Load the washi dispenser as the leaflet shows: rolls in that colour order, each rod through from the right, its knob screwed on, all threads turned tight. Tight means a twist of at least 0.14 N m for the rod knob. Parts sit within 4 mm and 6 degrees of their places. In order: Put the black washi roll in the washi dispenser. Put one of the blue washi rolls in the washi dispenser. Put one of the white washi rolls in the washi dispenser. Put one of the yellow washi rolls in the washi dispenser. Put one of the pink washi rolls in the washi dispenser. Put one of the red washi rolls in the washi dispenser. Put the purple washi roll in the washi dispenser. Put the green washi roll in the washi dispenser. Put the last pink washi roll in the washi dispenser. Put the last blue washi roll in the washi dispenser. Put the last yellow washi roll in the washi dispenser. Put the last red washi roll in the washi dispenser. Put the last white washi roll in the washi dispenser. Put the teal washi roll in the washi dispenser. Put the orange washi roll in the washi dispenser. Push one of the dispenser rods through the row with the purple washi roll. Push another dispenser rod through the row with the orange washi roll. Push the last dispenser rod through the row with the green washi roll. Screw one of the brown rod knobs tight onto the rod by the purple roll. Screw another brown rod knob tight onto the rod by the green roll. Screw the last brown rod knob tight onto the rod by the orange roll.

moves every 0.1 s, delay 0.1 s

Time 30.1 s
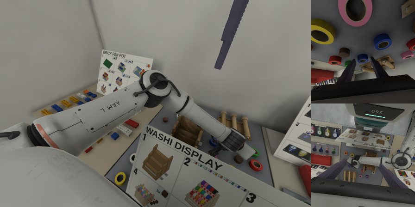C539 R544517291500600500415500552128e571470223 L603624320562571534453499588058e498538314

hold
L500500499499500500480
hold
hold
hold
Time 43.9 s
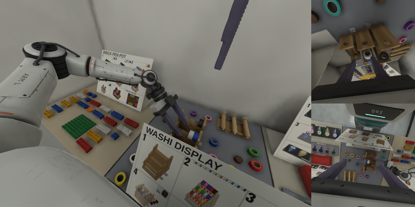C539 R544517291500600500415500552128e571470223 L529595322555574461564492576058e424523330

L439509476498522503500
L442514471498519503500
L444517467498517502500e473507487
L446518464497516501500e472509485
L448519463497515501500e470517483
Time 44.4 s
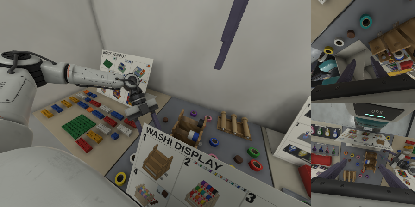C539 R544517291500600500415500552128e571470223 L497601308535574443587497549058e407528324

L448520463497514501500e472520481
L449520464497513501500
L453519464497512501500
L461516470498510501500
L471512478498508501500
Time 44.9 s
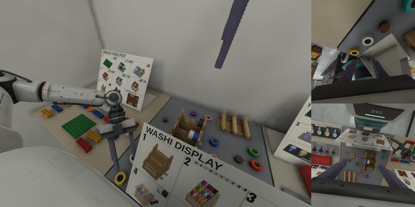C539 R544516291500600500415500552128e571470223 L470611288520571433596499527058e391536313

L484507489
L495502496
hold
hold
L500514501
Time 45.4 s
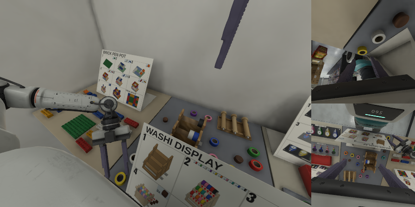C539 R544517291500600500415500552128e571470223 L464613284516571431597500522058e387538309

L500527501
Re500499500 L500527500e507507507
L500520500
L500511500501500500500
hold
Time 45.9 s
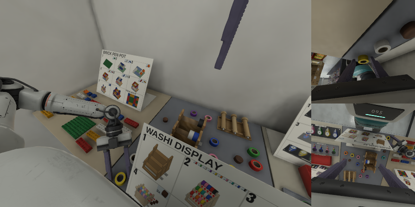C539 R544517291500600500415500552128e571470223 L464624284515571431597501522058e391540312

hold
L500500500500500500480
hold
hold
hold
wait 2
